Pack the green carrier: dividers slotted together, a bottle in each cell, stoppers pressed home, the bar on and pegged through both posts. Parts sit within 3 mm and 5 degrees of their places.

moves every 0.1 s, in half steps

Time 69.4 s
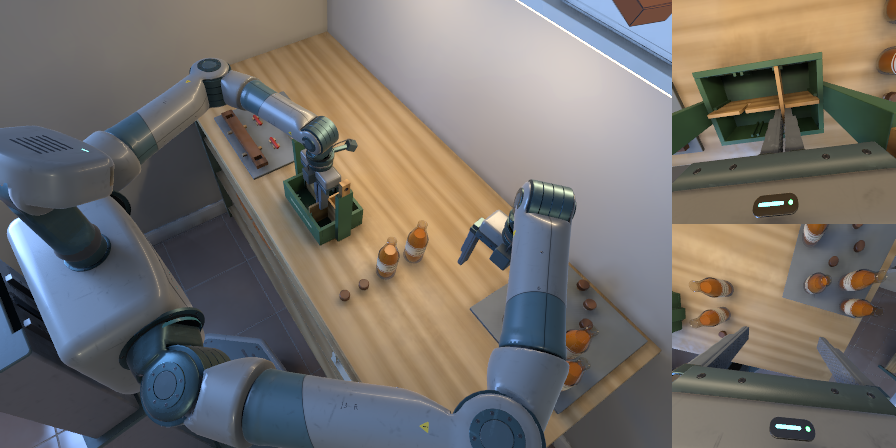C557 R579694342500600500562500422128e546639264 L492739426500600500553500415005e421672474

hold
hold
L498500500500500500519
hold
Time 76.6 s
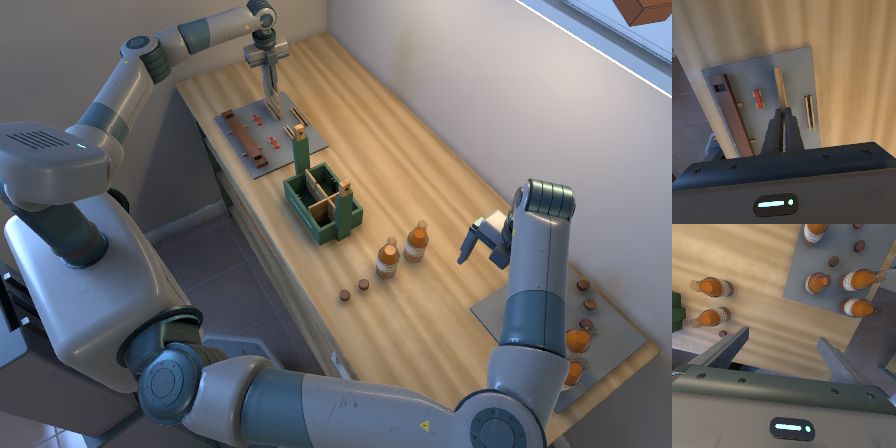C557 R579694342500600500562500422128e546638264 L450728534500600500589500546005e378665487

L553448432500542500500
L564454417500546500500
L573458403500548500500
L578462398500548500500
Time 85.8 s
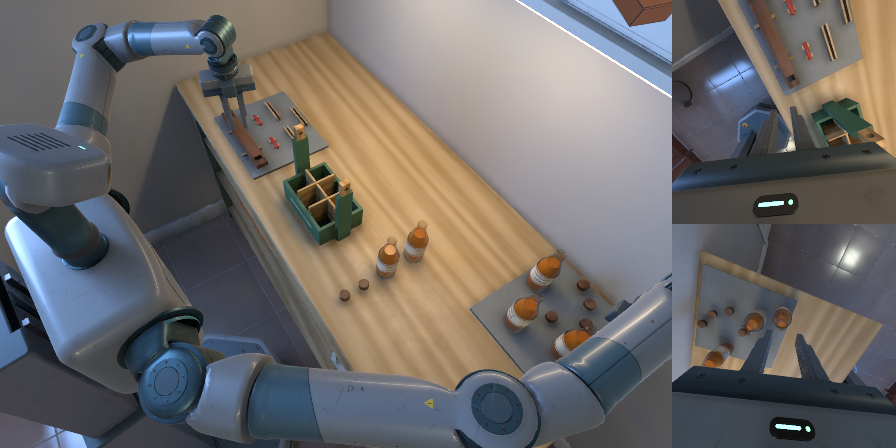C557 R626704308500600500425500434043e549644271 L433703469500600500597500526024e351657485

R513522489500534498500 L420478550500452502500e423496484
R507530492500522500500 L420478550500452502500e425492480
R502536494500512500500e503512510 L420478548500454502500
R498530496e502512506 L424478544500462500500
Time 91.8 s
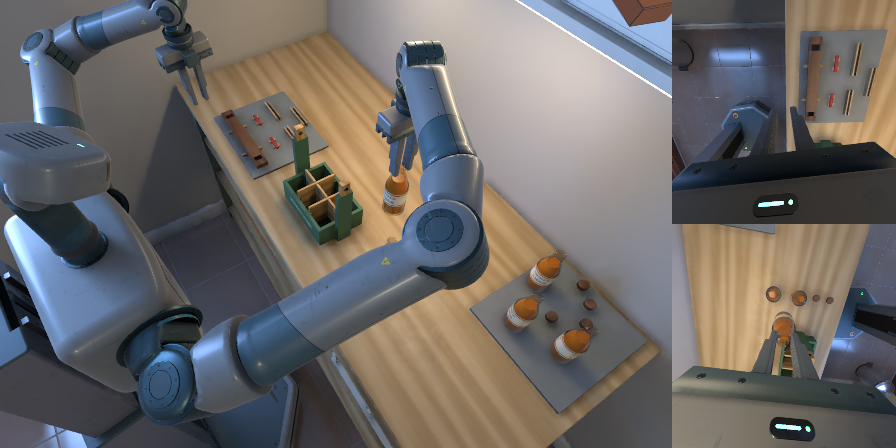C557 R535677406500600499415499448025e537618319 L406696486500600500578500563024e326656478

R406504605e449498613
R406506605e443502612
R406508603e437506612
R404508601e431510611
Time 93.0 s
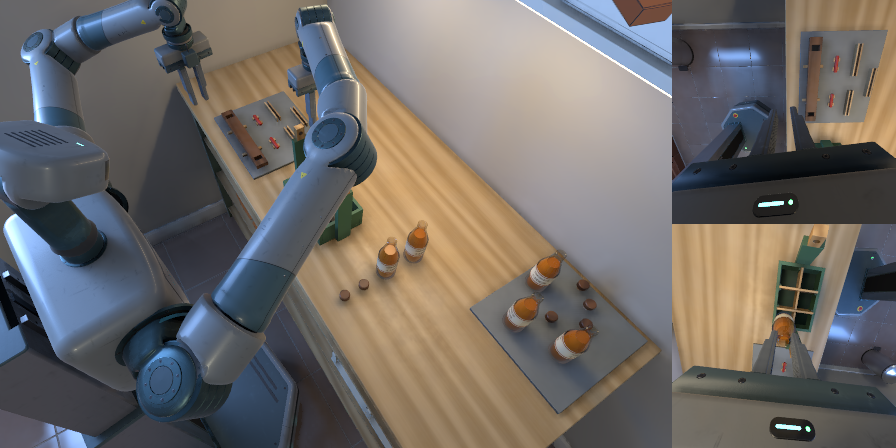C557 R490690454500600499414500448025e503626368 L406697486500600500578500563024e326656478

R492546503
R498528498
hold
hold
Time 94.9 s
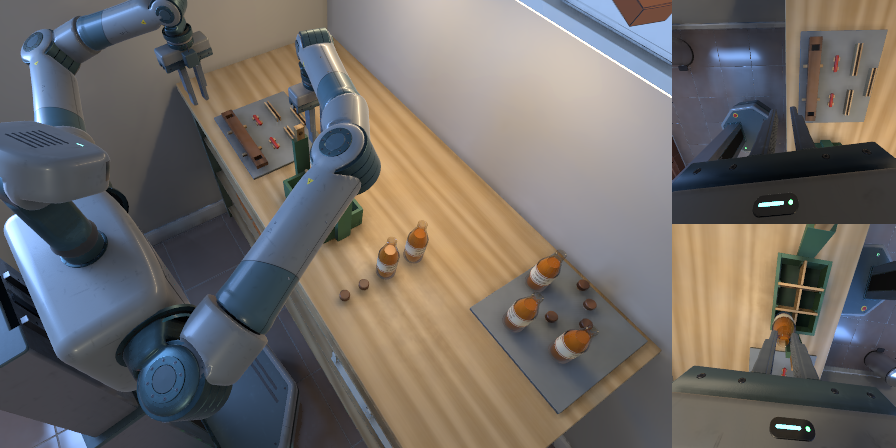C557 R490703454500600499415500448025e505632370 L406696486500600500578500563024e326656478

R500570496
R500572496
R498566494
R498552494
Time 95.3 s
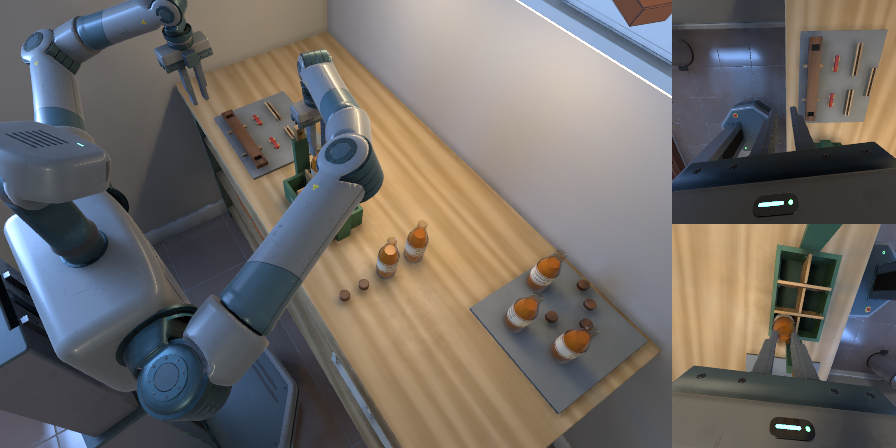C557 R490716454500600499414500448025e507639370 L406696486500600500578500563024e326656478

R498536494
R500518496
hold
hold
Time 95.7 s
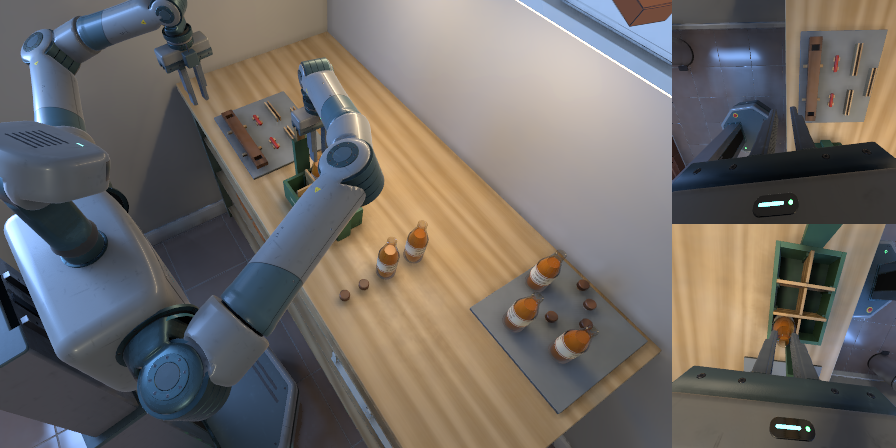C557 R490720454500600499415500448025e508642371 L406696486500600500578500563024e326656478

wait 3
R498496498
R498498498
hold
hold
R498500498500500500517
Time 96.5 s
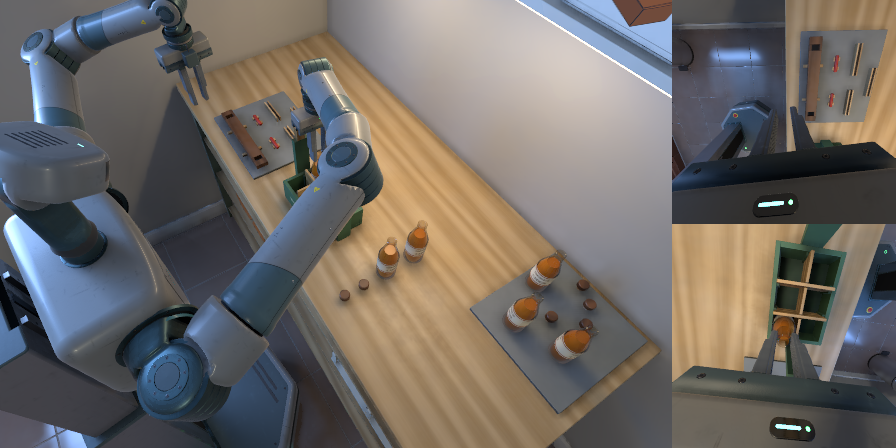C557 R490720454500600499414500448025e507642371 L406696486500600500578500563024e326656478

hold
hold
hold
R500484496
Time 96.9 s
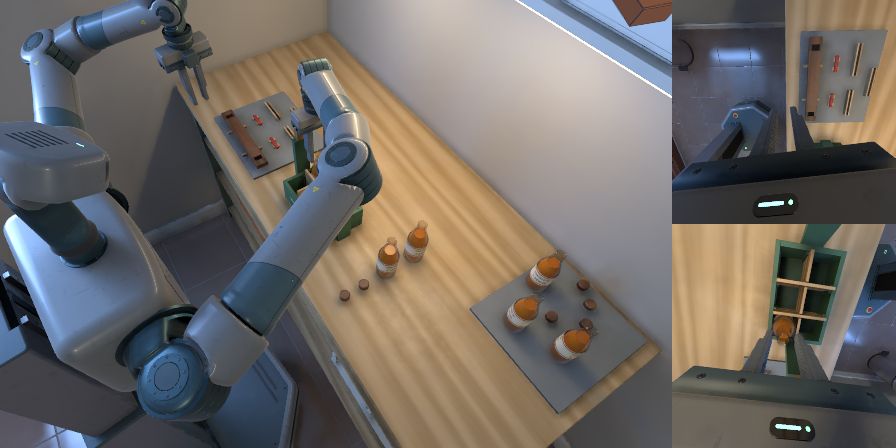C557 R490720454500600499414500448042e507643371 L406696486500600500578500563024e326656478

R498462496e490478501
R502442494
R509432487
R526432470
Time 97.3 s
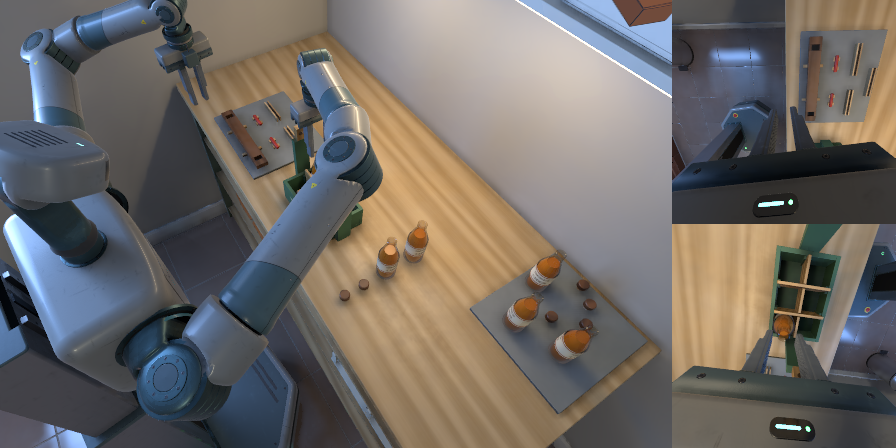C557 R490712454500600499415500448042e507637370 L406696486500600500578500563024e326656478

R550436448
R572446427502500500503
R585456412
R589464404
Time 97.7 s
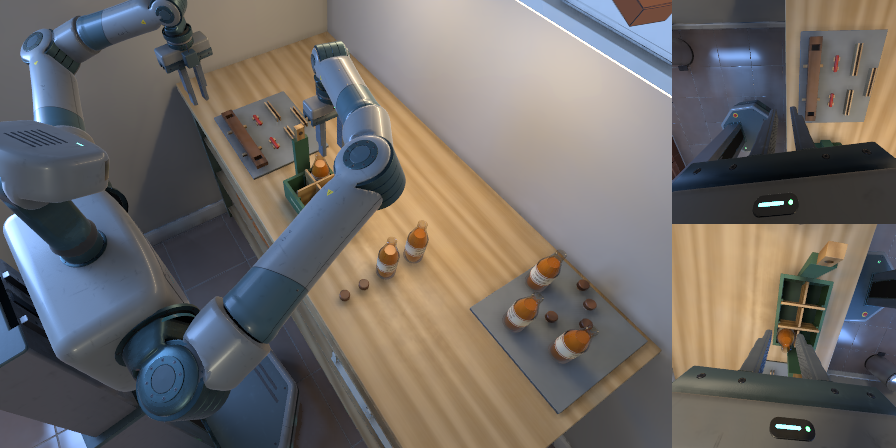C557 R499704445501600500415501448045e517631359 L406696486500600500578500563024e326656478

R590472400
R588478396
R584484394e561486404
R579490388
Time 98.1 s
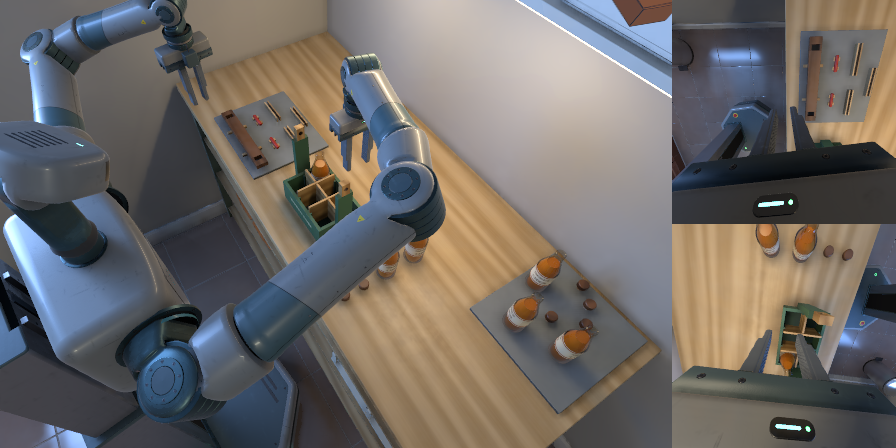C557 R516699427501600501415501448045e529627342 L406696486500600500578500563024e326656478

R571496381
R562504374
R554510372
R548516371
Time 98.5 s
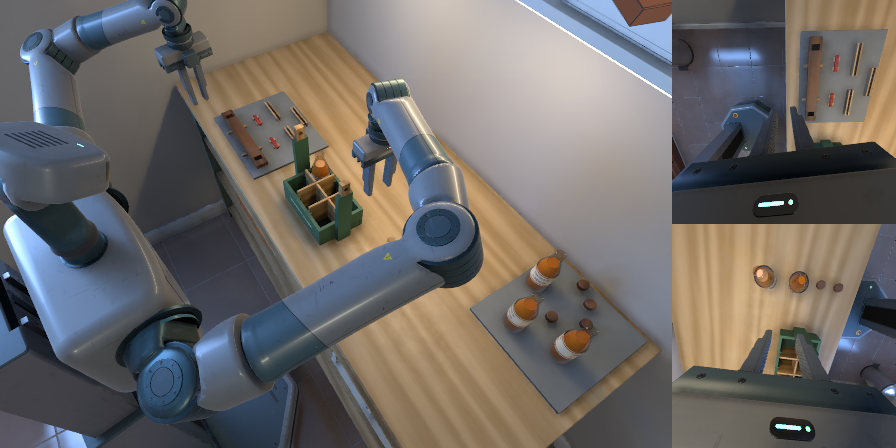C557 R528700406501600501415501448045e539627321 L406696486500600500578500563024e326656478

R544524373e537512386
R537534382498498500500
R528544400
R518552427
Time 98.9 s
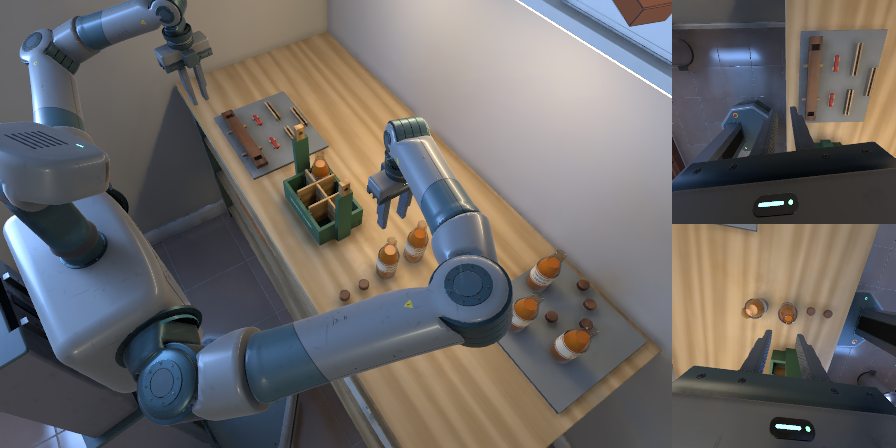C557 R535705387501600501415501447045e545629302 L406696486500600500578500563024e326656477

R511554459
R503544480
R500526494
hold
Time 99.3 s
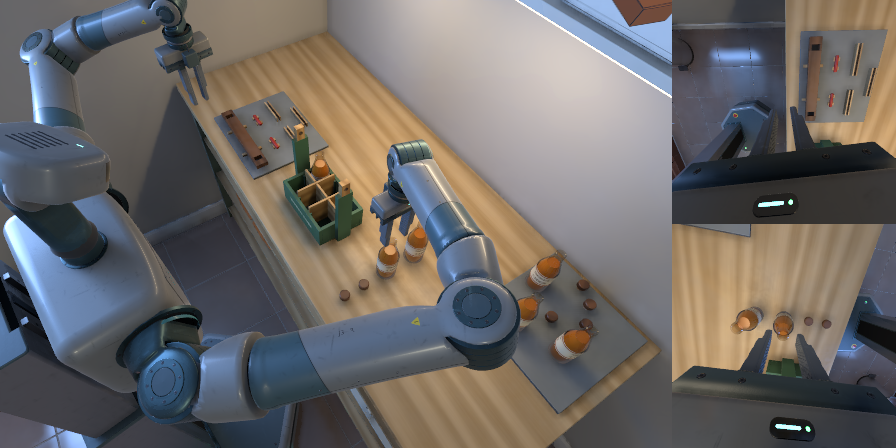C557 R536713382501600500415500447045e547634298 L406696486500600500578500563024e326656477

hold
hold
R498516500
R498534504
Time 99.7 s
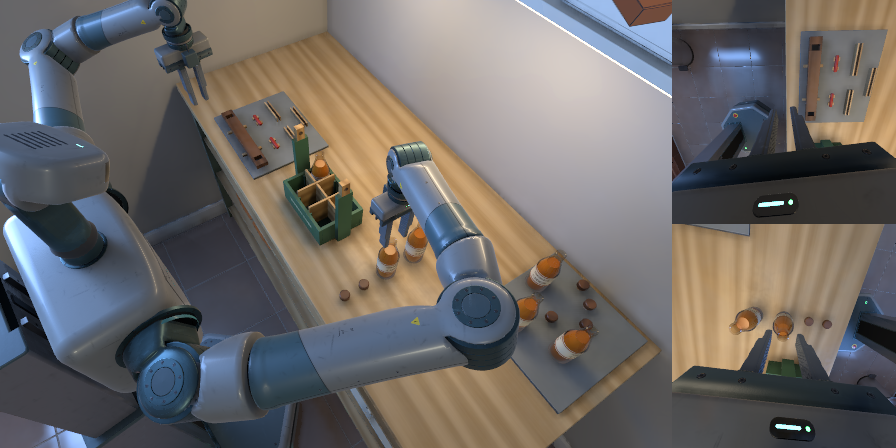C557 R536715382501600500415500447045e547634298 L406696486500600500578500563024e326656477

R498548504
R498546502
R498532498
hold
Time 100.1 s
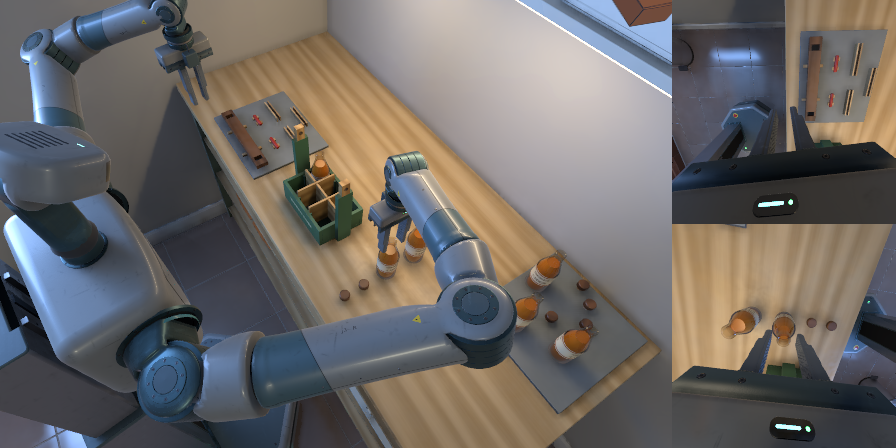C557 R536722383501600500415500447045e548638300 L406696486500600500578500563024e326656478

hold
hold
R500500498500500500460
R500500498500500500460
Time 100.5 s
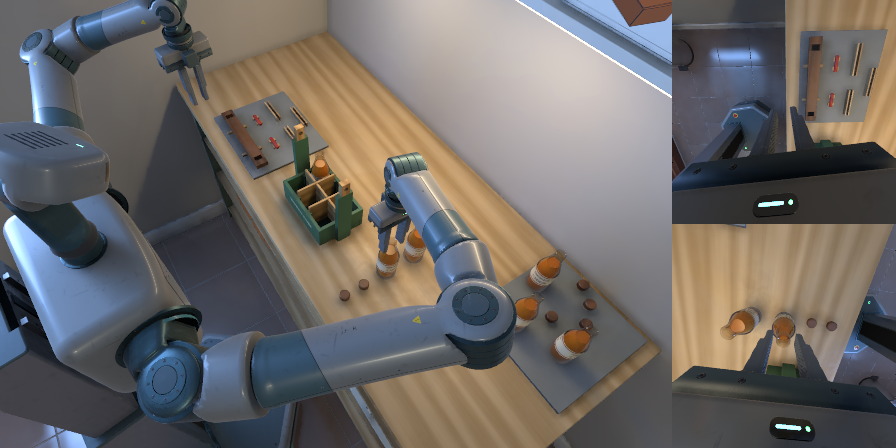C557 R536722383501600500415500447026e548639300 L406696486500600500578500563024e326656477

R500500498500500500460
hold
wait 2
R498476498e496484502
R498454500e492470505
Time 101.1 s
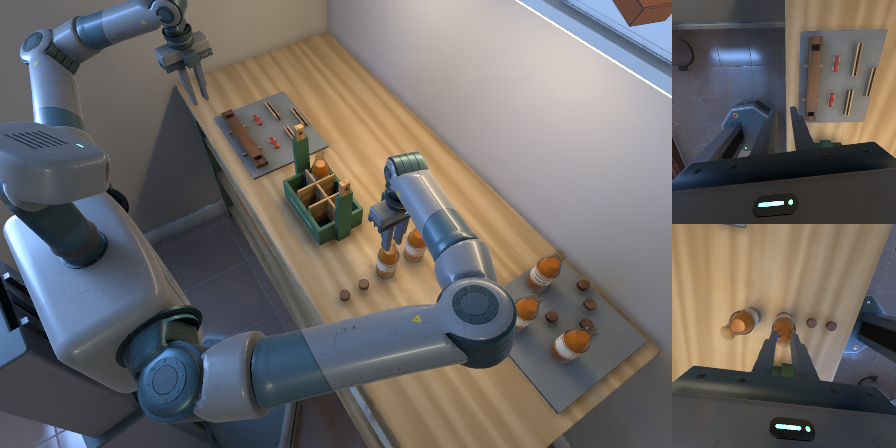C557 R536722383500600499415500447025e548638300 L406696486500600500578500563024e326656477

R495430520
R489418543
R478420575
R473426598
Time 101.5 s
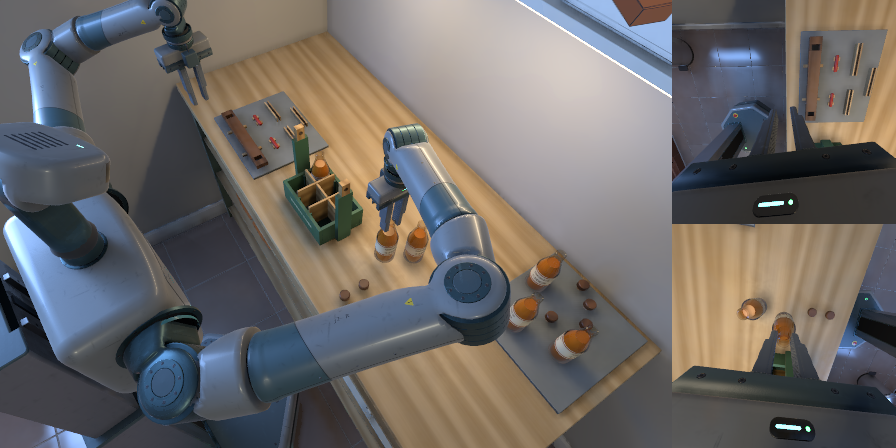C557 R534708391500600499415500447025e545632306 L406696486500600500578500563024e326656477

R468436612
R463440616
R455444615
R448446610e443480614
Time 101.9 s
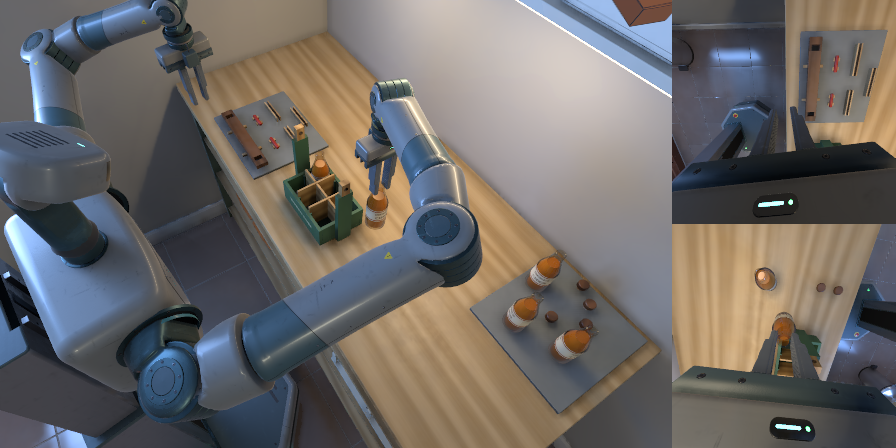C557 R527699412500600499415500447025e538628325 L406696486500600500578500563024e326656478

R432448603e438478608
R421450594e434478599
R404454579e433478589
R393456566502500500500e434476577
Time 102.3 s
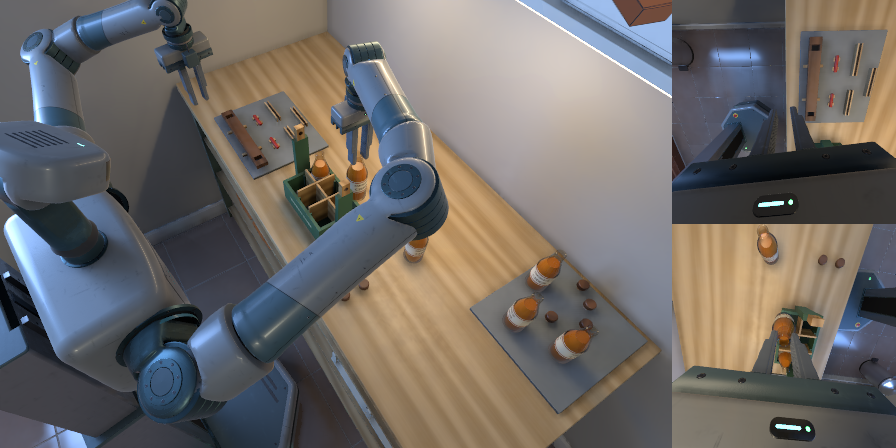C557 R513691428500600499415500447025e528623342 L406697486500600500578500563024e326656478

R382458551
R378460545
R375468541
R375476541
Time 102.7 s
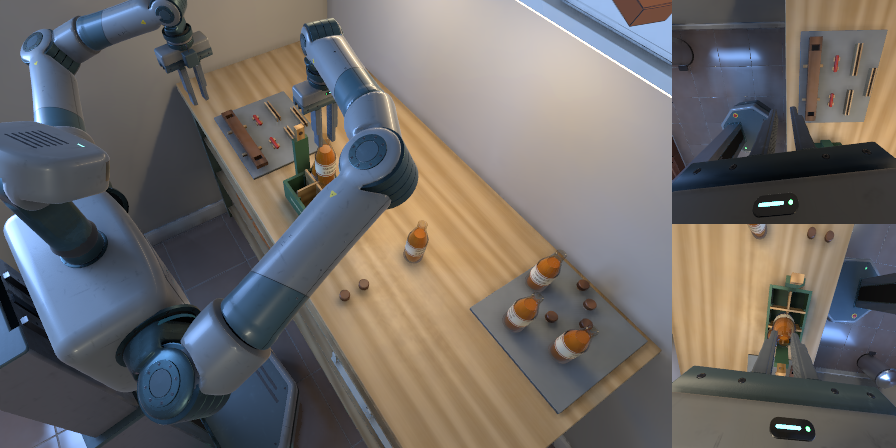C557 R492685436500600500415500447025e517619353 L406696486500600500578500563024e326656478

R389492540
R409510539
R439532534
R466546526
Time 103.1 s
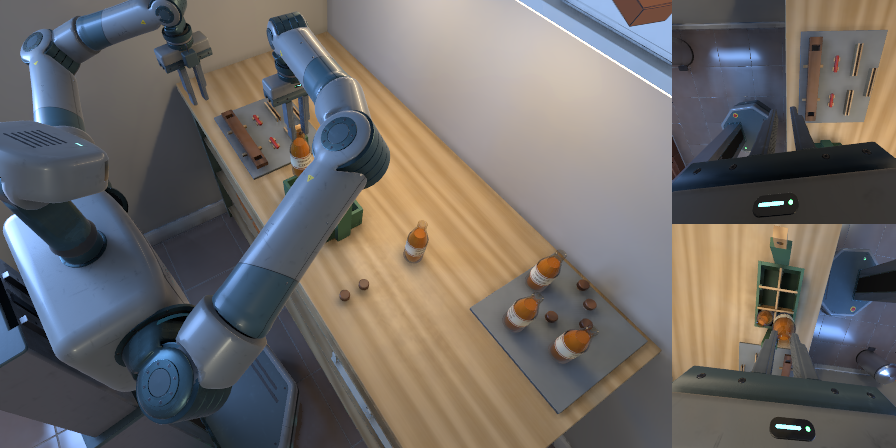C557 R478687443500600500415500447025e507619362 L406696486500600500578500563024e326656478

R487550513
R496542502
R498526496
hold
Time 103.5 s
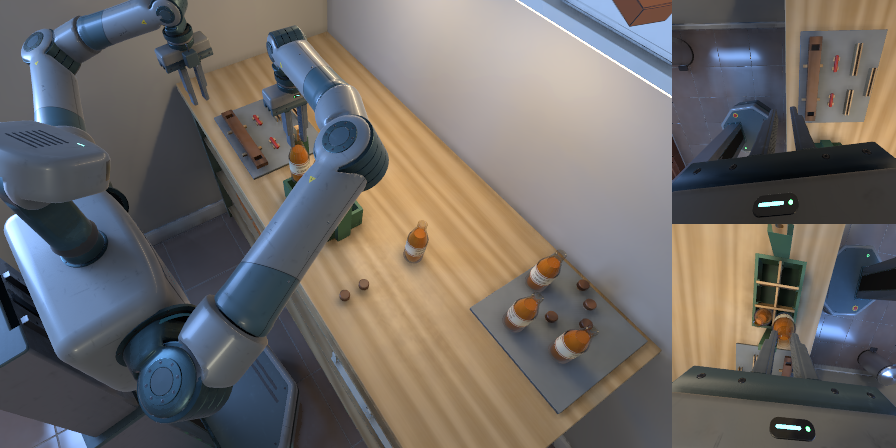C557 R477696445500600500415500447025e507624364 L406696486500600500578500563024e326656478

hold
hold
hold
hold
R498508498
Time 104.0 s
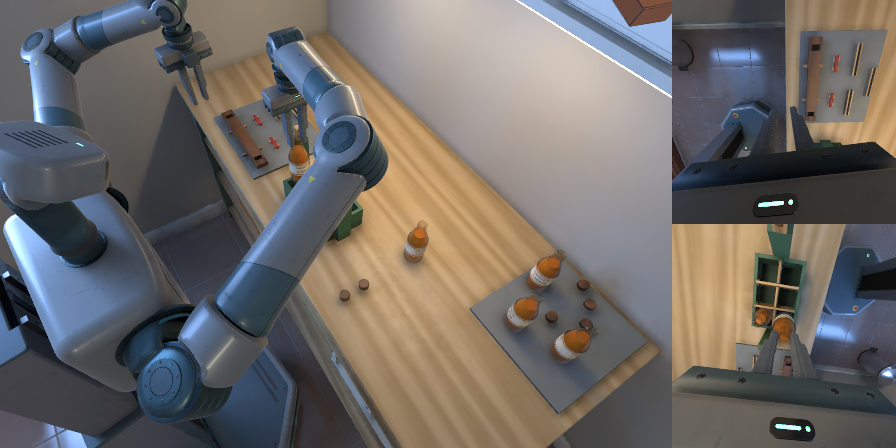C557 R476696445500600500415500447025e507624365 L406696486500600500578500563024e326656478

R496520500
R496536498
R498548498
R498562496e503532512
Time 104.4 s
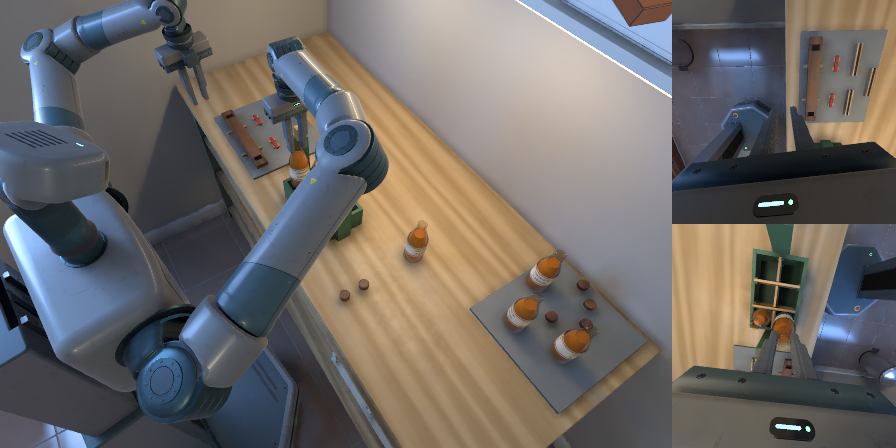C557 R476703445500600500415500447025e507627366 L406696486500600500578500563024e326656478

R498570496e503536512
R498572496e503540514
R498568496e503542514
R500554496e501534512
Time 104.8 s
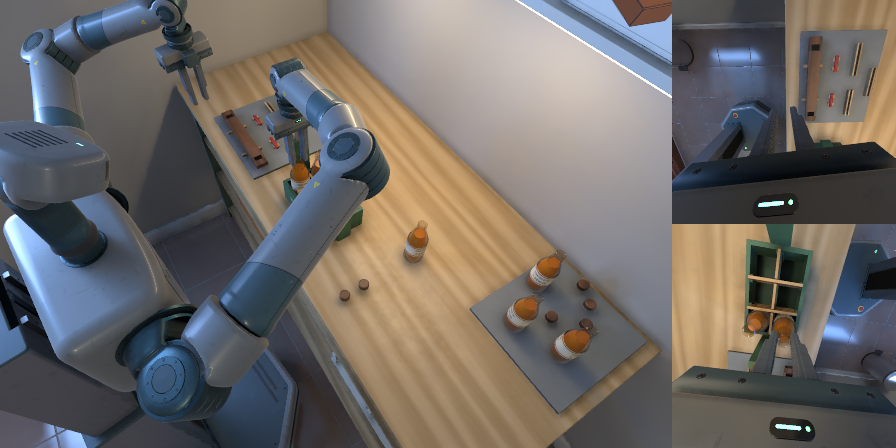C557 R476716445500600500415500447025e509633367 L406696486500600500578500563024e326656478

R500538496
R500518496
hold
hold
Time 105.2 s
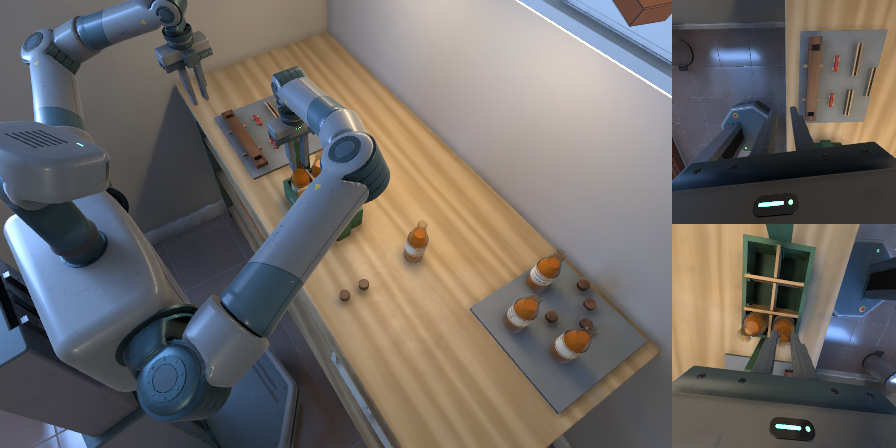C557 R476720445500600500415500447025e509635368 L406696486500600500578500563024e326656478

hold
R498500496500500500517
hold
hold
